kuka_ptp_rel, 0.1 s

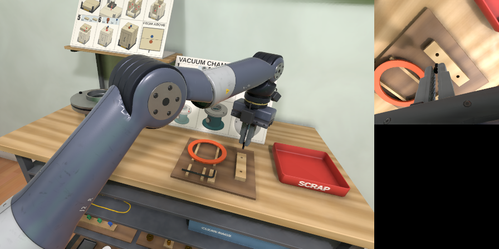R joints 49 53 30 0 98 -10, 457 -462 90, -1 1 -100, -64 -77 0, 8. Torso joints 326. Base. Camera -45 -267 405, 88 -2 -48, 2 -100 8

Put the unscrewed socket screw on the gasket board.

PTP_REL {A1 -0.05, A2 0.21, A3 0.75, A4 -0.15, A5 -0.98, A6 2.95}
GRIP(0.0)
